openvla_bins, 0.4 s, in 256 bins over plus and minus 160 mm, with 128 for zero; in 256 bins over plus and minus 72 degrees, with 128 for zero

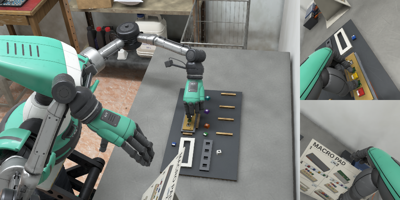R -57 121 934, 10 75 65, 97 9 -25, 96, tips 15 -12 123, 21 106 124, 4 106 125, -13 107 122, -28 104 102. L 154 50 1506, 10 75 65, 20 -66 73, 9, tips 15 -29 125, 15 -64 126, 6 -43 74, -10 -40 66, -22 -39 60. Base. Camera 1077, -10 -76 -65

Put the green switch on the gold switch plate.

128 128 128 128 128 128 255 128 128 128 128 128 128 128 128 128 128 128 128 128 128 128 136 125 104 129 137 136 25 128 128 128 128 128 128 128 128 128 128 128 128 128 128 128 128 128 128
